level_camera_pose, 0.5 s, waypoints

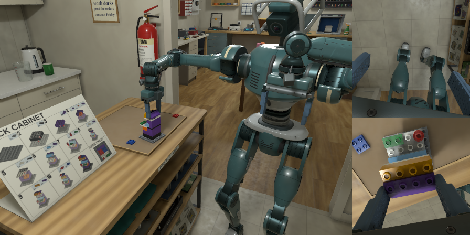R -114 468 1041, 0 100 0, 60 0 80, 62. L 319 311 665, 0 100 0, -77 0 64, 110. Base. Camera 613, -1 43 90, 100 1 0
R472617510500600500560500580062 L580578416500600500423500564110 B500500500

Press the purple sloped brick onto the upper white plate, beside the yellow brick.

R472622510500600500560500580052
